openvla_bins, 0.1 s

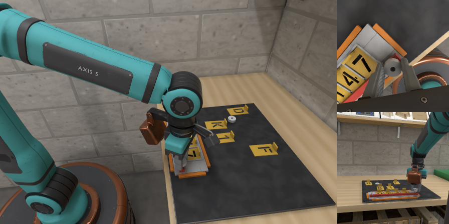R 38 141 565, 3 80 60, -44 55 -71, 29. Camera 507, -3 -80 -60

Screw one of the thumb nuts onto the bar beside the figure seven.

128 128 128 128 128 128 0
